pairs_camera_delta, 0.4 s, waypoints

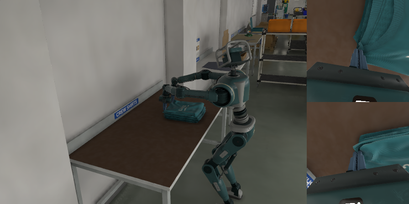R 188 -13 2573, -6 91 41, 91 22 -35, 2. L 103 63 2396, -7 91 41, 91 22 -35, 2. Base. Camera 1829, -5 -93 -37

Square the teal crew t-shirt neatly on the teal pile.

R: position x=+2 y=+6 z=+1 rotation rx=+0.0 ry=+0.0 rz=+0.0 grip=+10 | L: position x=+0 y=+0 z=+0 grip=-2
